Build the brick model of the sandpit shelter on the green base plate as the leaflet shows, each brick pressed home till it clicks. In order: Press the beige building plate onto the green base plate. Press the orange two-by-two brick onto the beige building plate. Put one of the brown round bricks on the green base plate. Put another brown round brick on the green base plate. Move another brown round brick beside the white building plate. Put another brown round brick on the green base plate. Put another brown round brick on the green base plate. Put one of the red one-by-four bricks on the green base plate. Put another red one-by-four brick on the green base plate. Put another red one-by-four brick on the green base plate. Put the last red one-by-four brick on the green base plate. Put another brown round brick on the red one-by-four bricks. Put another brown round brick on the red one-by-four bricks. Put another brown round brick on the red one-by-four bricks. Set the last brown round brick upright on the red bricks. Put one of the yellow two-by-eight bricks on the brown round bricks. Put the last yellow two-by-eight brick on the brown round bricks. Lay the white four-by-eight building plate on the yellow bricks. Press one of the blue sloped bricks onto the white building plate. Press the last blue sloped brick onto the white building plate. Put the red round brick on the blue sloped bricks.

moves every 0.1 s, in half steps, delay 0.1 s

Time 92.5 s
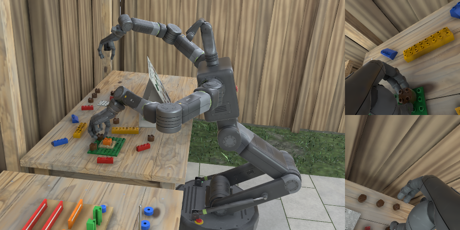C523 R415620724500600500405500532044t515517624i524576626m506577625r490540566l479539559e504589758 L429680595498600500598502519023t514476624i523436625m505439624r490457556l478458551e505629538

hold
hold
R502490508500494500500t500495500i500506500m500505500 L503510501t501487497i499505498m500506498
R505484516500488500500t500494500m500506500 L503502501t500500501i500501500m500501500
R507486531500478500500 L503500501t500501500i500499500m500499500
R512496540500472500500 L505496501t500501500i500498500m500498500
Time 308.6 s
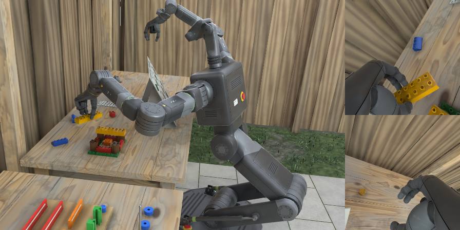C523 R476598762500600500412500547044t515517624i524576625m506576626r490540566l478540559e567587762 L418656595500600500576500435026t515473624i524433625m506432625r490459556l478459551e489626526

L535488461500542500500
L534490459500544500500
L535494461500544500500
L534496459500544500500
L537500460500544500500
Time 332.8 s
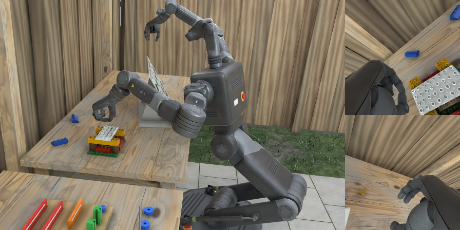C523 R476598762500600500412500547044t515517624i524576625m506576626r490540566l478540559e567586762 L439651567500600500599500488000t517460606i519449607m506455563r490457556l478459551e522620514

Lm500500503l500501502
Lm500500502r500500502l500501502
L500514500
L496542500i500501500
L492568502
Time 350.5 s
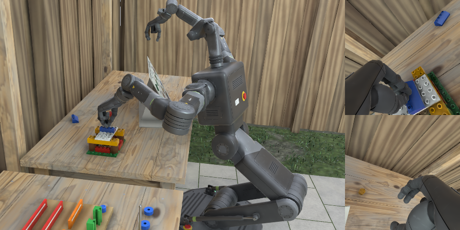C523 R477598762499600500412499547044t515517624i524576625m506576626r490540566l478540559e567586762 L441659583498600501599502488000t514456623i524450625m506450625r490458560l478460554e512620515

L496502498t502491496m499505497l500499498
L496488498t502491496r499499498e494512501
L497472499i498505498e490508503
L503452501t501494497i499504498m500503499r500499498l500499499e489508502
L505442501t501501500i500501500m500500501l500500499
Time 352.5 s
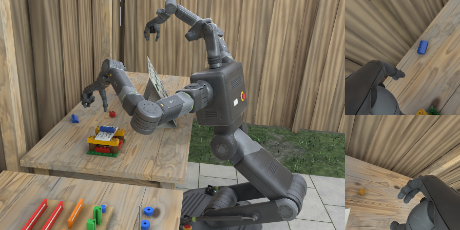C523 R476598762500600500412500547044t515517624i524576625m506576626r490540566l478540559e567586762 L423648604501600500588499452088t515505624i524404627m506401625r490460565l478461560e484626529

L434512581499542503500t500499500e427512573
L435516583501542502500
L436518580501542502500
L434526581501542502500
L434534581501542502500
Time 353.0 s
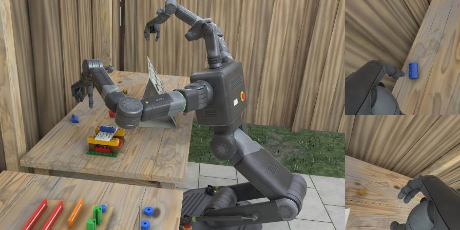C523 R476598762500600500412500547044t515517624i524576625m506576626r490540566l478540559e567586762 L406652624501600500565499424087t515504624i524403627m506401625r490460566l478461560e466630547

L436542580501540502500
L442550574501538502500
L449560563499532503500
L463562543499524503500
L479554524
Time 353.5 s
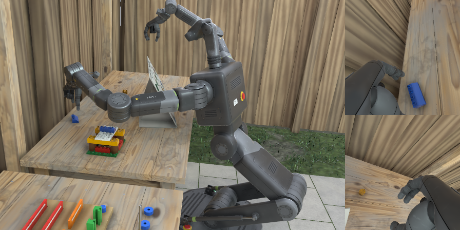C523 R476598762500600500412500547044t515517624i524576625m506576626r490540566l478540559e567586762 L391663642501600500537500407087t515504624i524403627m506401625r490460566l478461560e455635571

L492536510501506502500
hold
L502502499
L502498499
hold
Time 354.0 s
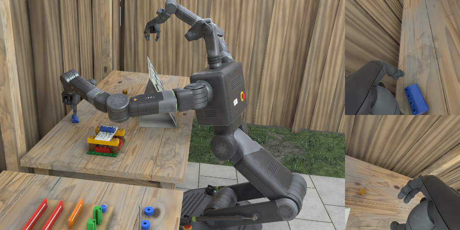C523 R476598762500600500412500547044t515517624i524576625m506576626r490540566l478540559e567586762 L388672646500600500531500405087t515504624i524403627m506401625r490460566l478461560e454638577

L502502499t500496500m500503500
L502518499t500494500i500498498m500505500e500502500
L502536499t500494500m500505500
L502544499t500494500i500497498m500505500
L503538498500498500500t500494500i500496498m500505500
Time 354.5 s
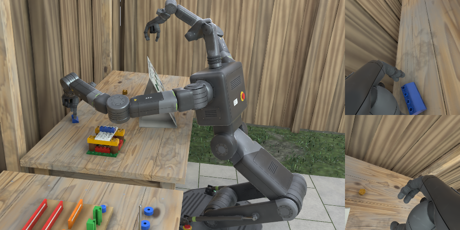C523 R476598762500600500412500547044t515517624i524576625m506576626r490540566l478540559e567587762 L388677646500600500531500405078t515498624i523405627m506406625r490460566l478461560e454638576

L502526499t500494500m500505500
L502514499t500494500i501492497m500505500
Lt499495500m500505500
L503500501t499495500m500505500
Lt499500500m501500500
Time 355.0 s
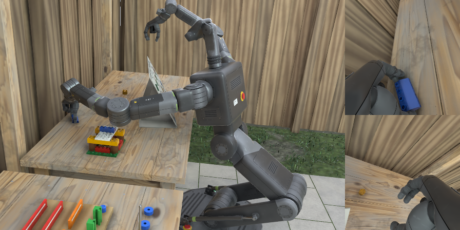C523 R476598762500600500412500547044t515517624i524576625m506576626r490540566l478540559e567586762 L388682646500600500532500405068t515490624i524401627m506413625r490460566l478461560e455641576

Lt501488499i500501500m500505499r500500499l501500499
Lt502475497i499508502m500511499r500500497l501500497
Lt503467493i499512502m499517497
Lt502471494m500519497r500500497l501500497
L502494499t501471493i500508500m500523495r500500497l501500497
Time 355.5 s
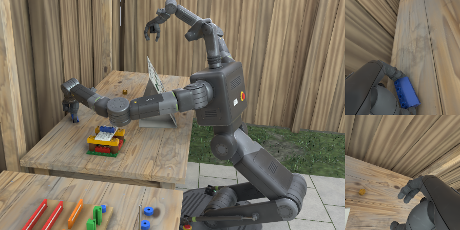C523 R476598762500600500412500547044t515517624i524576625m506576626r490540566l478540559e567586762 L388682646500600500532500405059t517484624i523409628m506412625r490460563l479461557e455642576

L502476499t500472493
L502458499r500500497l500500498
L503446501t499471493l500500498
L504450500m500523495r500499497l500500498
L503466501
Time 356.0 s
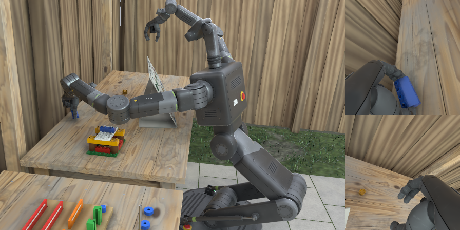C523 R476598762500600500412500547044t515517624i524576625m506576626r490540566l478540559e567586762 L388675646500600500532500405058t517484624i523410628m506412625r491460559l479461553e454639576

L502484499
Li500506501r499499499l500499499
hold
hold
Lt499471493r500499499l500499499 B496501500
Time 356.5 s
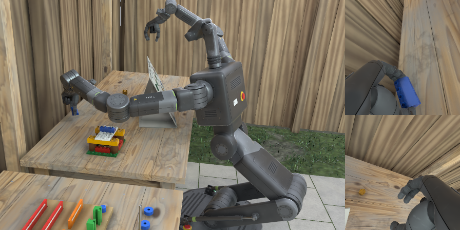C523 R476598762500600500412500547044t515517624i524576625m506576626r490540566l478540559e567586762 L388672646500600500532500405058t517484624i523410628m506412625r490458557l479460552e454637576

B484505500
B469510500
B458513500
B459512501
B471509501
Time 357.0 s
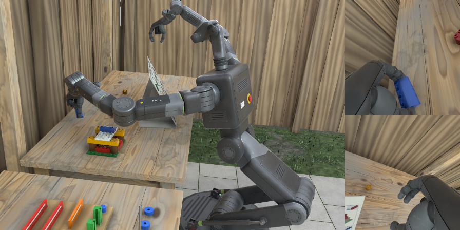C523 R486597752499600500412499547044t515517624i524576625m506576626r490540566l478540559e575586755 L398671636500600500532500405058t516484624i523410628m506412625r490458556l478459551e462637568

B488506500
B503512498
B512525497
B515539497
B515545497
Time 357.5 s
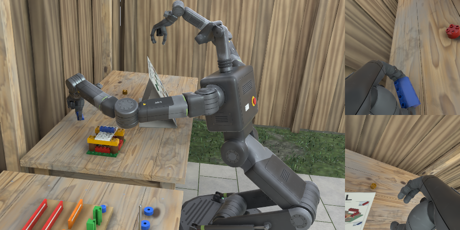C523 R485599747500600499412500548044t515517624i524576625m506576626r490540566l478540559e576587746 L396672631500600499531499405058t516484624i523410628m506412625r490458556l478459551e463638561

B512542497
B508529498
hold
hold
hold
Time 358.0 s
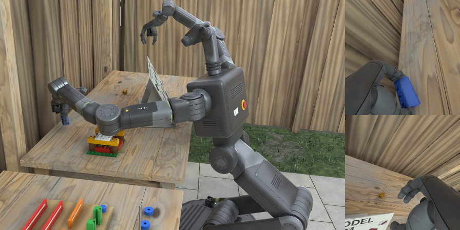C523 R473598733500600500412500548044t515517624i524576625m506576626r490540566l478540559e565587734 L385673618500600500531500405058t516484624i523410628m506412625r490458556l478459551e450637548

hold
Lt498471493r500499500l500499500
hold
hold
hold
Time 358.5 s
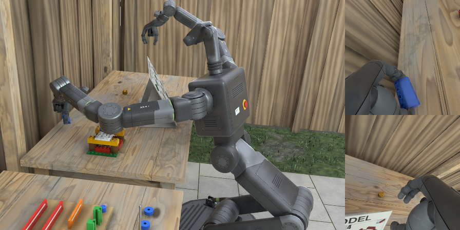C523 R474598734500600500412500548044t515517624i524576625m506576626r490540566l478540559e566586734 L385672619500600500531500405058t514484624i523410628m506412625r490457556l478458551e451637549

L510478501500504500500
L517460501500508500500
R502498499 L535444505500518500500
L551444507500528500500t501471492
L562448507500536500500
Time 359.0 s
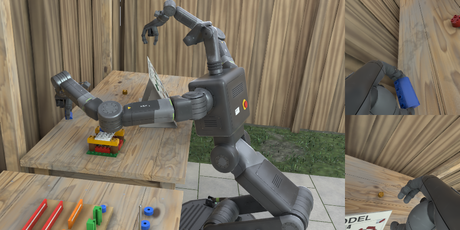C523 R475598734500600500412500548044t515517624i524576625m506576626r490540566l478540559e566586734 L390665620500600500523500403058t514484624i523410628m506412625r490457556l478458551e451636549

L565458503500540500500
L568466501500542500500
L566472498500542500500
L562476496499542498500
L560480492499542498500
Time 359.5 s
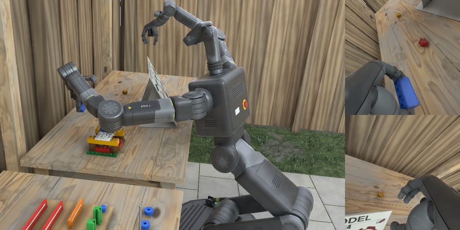C523 R474598734500600500412500548044t515517624i524576625m506576626r490540566l478540559e565587734 L405656620499600500490500400058t514484624i523410628m506412625r490457556l478458551e451634546

L557482490499540498500t502471493e501496497
L555484486500540500500e501494495
L551484484502540499500e500494496
L549486480502542499500
L547488477499542498500
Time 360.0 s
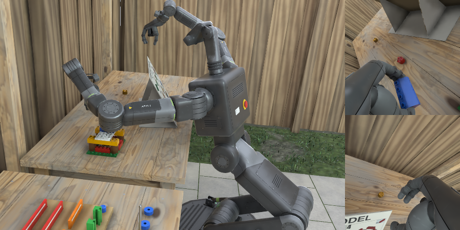C523 R475598734500600500412500548044t515517624i524576625m506576626r490540566l478540559e566586734 L418653618499600500457500410058t515484624i523410628m506412625r490457556l478458551e452633544

L545488473499542498500
L541490471500540500500
L539492468500540500500
L537492464500540500500
L536494462499542498500e503490489
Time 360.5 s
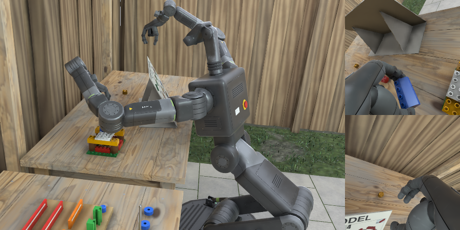C523 R475598734500600500412500548044t515517624i524576625m506576626r490540566l478540559e565587734 L428651611499600500429500430058t515484624i523410628m506412625r490457556l478458551e452633542

L532496460499540498500e504482484
L530496457500542500500e507476480
L528496453500542500500e508480479
L526498450500542500500e507480477
L522502447497540499500e512468470
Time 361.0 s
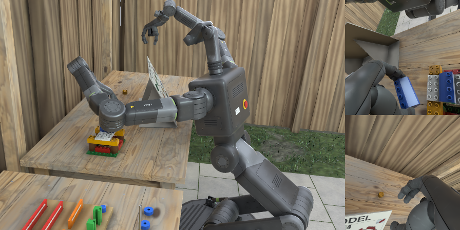C523 R475598734500600500412500548044t515517624i524576625m506576626r490540566l478540559e566586734 L435650600499600501409500458058t515484624i523410628m506412625r490457556l478458551e454630538

L520502444497540499500e516450465
L518502440500540500500e521436462
L516504437500540500500e522436466
L512510435500540500500e526438466
L510516434500540500500e523446472
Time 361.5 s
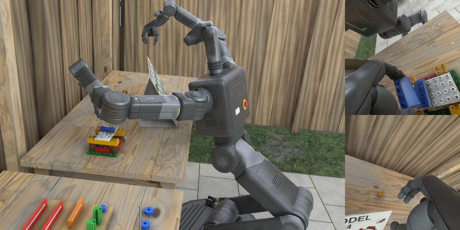C523 R475598734500600500412500548044t515517624i524576625m506576626r490540566l478540559e565586734 L439652586500600500400500491058t515484624i523410628m506412625r490457556l478458551e458618529

L507528445500532500500e519472477
L506538459499524498500e510498485
L505540476
L503534489
L502518499498500501500
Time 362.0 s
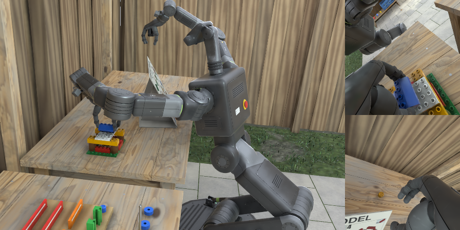C523 R474598734500600500412500548044t515517624i524576625m506576626r490540566l478540559e565586734 L440660576500600500401500512058t515484624i523410628m506412625r490457556l478458551e462612523

hold
hold
hold
hold
L496500505500504500500
L492502507500508500500
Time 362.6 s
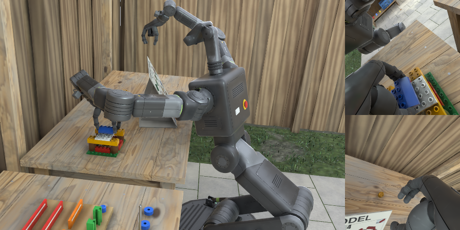C523 R474598734500600500412500548044t515517624i524576625m506576626r490540566l478540559e565586734 L440661576500600500401500512058t515484624i523410628m506412625r490457556l478458551e462613523

L493504509
L499504505
L501504502
L503506501
L503506501
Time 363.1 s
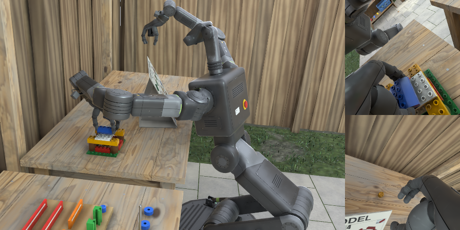C523 R474598734500600500412500548044t515517624i524576625m506576626r490540566l478540559e565586734 L438663577500600500401500516058t515484624i523410628m506412625r490457556l478458551e461614525

L503508501
L502510499
L502516499
L502522499
L502528499
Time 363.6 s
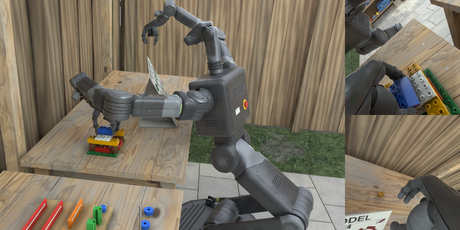C523 R475598734500600500412500548044t515517624i524576625m506576626r490540566l478540559e565586734 L439664577500600500401500516058t516484624i523410628m506412625r490457556l478458551e461614525

L501530497t502469492m500519497
L501524497
L501514497
Lt502470493i499508501m500520497
L502508499
